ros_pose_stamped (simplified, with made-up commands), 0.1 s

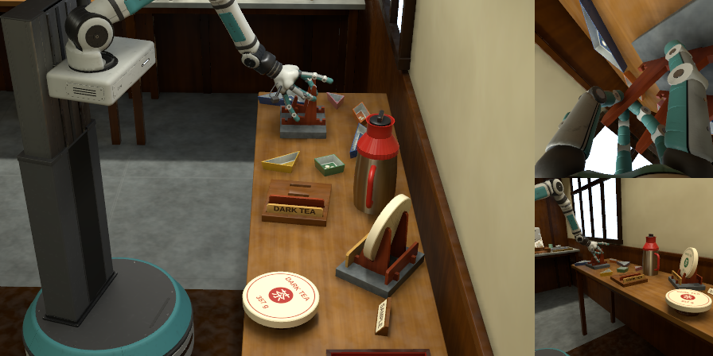R 624 460 959, 77 22 -60, -28 96 0, 11, tips 0 -14 146, 89 -29 145, 8 11 146, -8 11 146, -90 -29 145. Base. Camera 1209 -1984 2203, -25 81 -53, 96 29 0
pose: {position: {x: 0.6240, y: 0.4597, z: 0.9585}, orientation: {x: -0.124, y: 0.885, z: 0.062, w: 0.445}}
gripper: {position: 0.0112}
thumb: {thumb_x: 0.0000, thumb_y: -0.0135, thumb_z: 0.1462}
index: {index_x: 0.0889, index_y: -0.0290, index_z: 0.1455}
middle: {middle_x: 0.0079, middle_y: 0.0113, middle_z: 0.1459}
ring: {ring_x: -0.0077, ring_y: 0.0110, ring_z: 0.1461}
little: {little_x: -0.0895, little_y: -0.0288, little_z: 0.1451}
base: {forward: 0.0000, left: 0.0000, turn_left: 0.000}

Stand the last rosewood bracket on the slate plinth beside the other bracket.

pose: {position: {x: 0.6242, y: 0.4599, z: 0.9588}, orientation: {x: -0.124, y: 0.885, z: 0.062, w: 0.445}}
gripper: {position: 0.0258}
thumb: {thumb_x: 0.0000, thumb_y: -0.0213, thumb_z: 0.1464}
index: {index_x: 0.1014, index_y: -0.0330, index_z: 0.1379}
middle: {middle_x: 0.0128, middle_y: 0.0171, middle_z: 0.1460}
ring: {ring_x: -0.0125, ring_y: 0.0170, ring_z: 0.1463}
little: {little_x: -0.1021, little_y: -0.0329, little_z: 0.1376}
